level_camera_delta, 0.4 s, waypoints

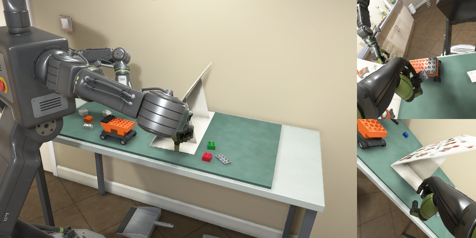R 22 614 970, 5 100 1, 13 -2 99, 11, tips 18 29 107, 18 66 108, 7 43 74, -10 40 66, -21 39 59. L -230 565 1205, 0 100 0, -20 0 98, 8, tips 18 -31 107, 18 -63 108, 7 -45 63, -10 -42 56, -22 -42 51. Base. Camera 693, 2 45 89, 100 -4 0

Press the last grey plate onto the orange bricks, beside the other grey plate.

R558511508501534501500t500500500i500500500m500500500r500500500l500500499 L500503466500528500492t500492496i501508496m500500500r499500501l500500500 B500500500
